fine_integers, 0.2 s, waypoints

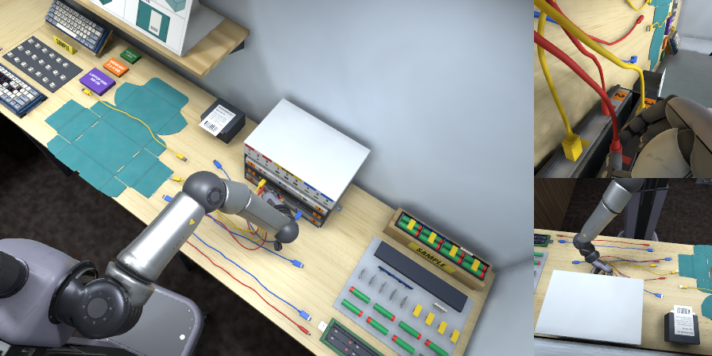R 543 -346 71, 68 -18 -71, 25 97 -1, 3, tips 15 26 91, 16 45 92, 6 37 53, -8 36 47. Base. Camera 81 -431 1130, 44 12 -89, 36 -93 5
54337,-34610,7094,2933,23464,-1290,264,1478,2601,9065,1599,4510,9196,564,3739,5274,-825,3575,4701,0,0,0

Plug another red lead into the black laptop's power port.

54380,-34666,7202,2941,23456,-1297,41,1565,3313,8705,1746,3768,8736,565,3741,5265,-823,3578,4694,3,-2,0
